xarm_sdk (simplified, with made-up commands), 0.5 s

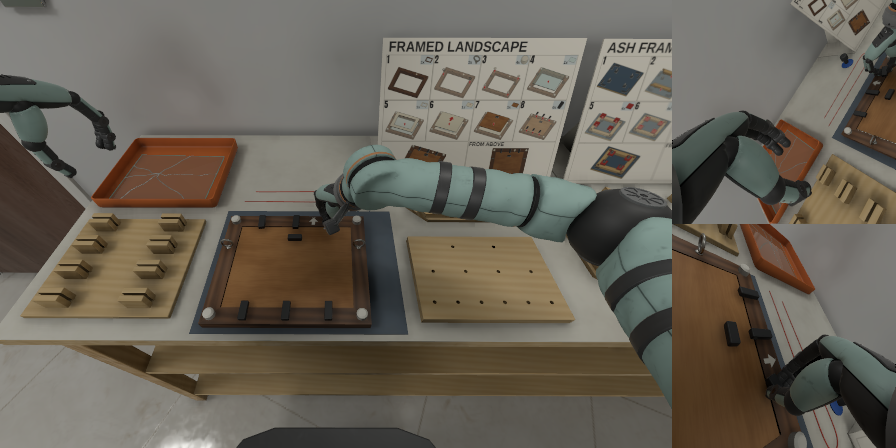R 534 14 882, 0 0 -100, 80 60 -1, 6, tips 15 31 103, 13 51 104, 3 48 104. L 461 320 1102, 0 0 -100, -95 30 -1, 44, tips 12 -11 104, 18 -68 105, 3 -68 105. Base. Head 0 41. Camera 161 1 1330, 63 0 -77, 0 -100 0
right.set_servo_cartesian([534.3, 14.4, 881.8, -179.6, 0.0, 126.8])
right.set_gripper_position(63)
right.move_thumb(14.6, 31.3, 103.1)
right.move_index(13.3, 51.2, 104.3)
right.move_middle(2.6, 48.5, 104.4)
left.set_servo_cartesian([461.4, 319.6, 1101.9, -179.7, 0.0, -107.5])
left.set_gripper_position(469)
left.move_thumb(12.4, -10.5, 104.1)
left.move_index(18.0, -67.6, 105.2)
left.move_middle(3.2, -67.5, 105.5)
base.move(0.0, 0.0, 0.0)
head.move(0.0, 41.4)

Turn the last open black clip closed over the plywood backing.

right.set_servo_cartesian([534.5, 13.1, 882.2, -180.2, -0.4, 181.2])
right.set_gripper_position(0)
right.move_thumb(14.4, 50.3, 94.7)
right.move_index(16.8, 36.1, 98.2)
right.move_middle(3.7, 41.6, 100.9)
left.set_servo_cartesian([461.3, 320.0, 1101.9, -179.7, 0.0, -107.6])
left.set_gripper_position(465)
left.move_index(17.9, -67.3, 104.9)
left.move_middle(3.2, -67.4, 105.1)
base.move(0.0, -0.1, 0.0)
